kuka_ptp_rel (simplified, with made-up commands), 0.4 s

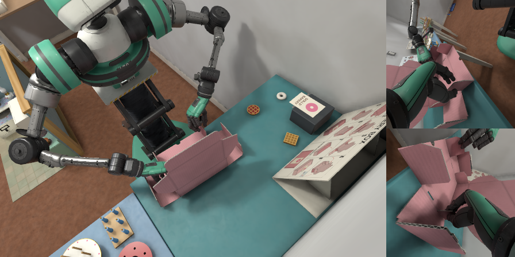R joints 39 57 -56 111 61 -31 -55, 510 -127 778, 60 1 -80, 6 100 5, 0, tips 11 40 123, 24 50 126, 6 51 123, -10 43 56, -22 42 51. L joints 29 62 -42 125 77 -50 -61, 402 117 810, 37 -8 -92, 13 99 -3, 20, tips 15 -28 124, 24 -63 126, 6 -63 125, -10 -40 66, -22 -39 59. Torso joints 224. Camera 921 -145 1633, -53 23 -82, 60 78 -17

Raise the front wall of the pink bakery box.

R: PTP_REL {A1 0.01, A2 -0.05, A3 0.00, A4 0.00, A5 -0.08, A6 -0.05, A7 0.06}
R: SET_thumb({thumb_x 1.1, thumb_y 0.1, thumb_z -0.1})
L: PTP_REL {A1 -0.39, A2 -0.09, A3 -0.23, A4 -0.42, A5 -0.13, A6 0.47, A7 -0.52}
L: GRIP(7.5)
L: SET_thumb({thumb_x 0.2, thumb_y -4.6, thumb_z 0.5})
L: SET_index({index_x 0.1, index_y 7.3, index_z 0.1})
L: SET_middle({middle_x 0.0, middle_y 6.5, middle_z 0.1})
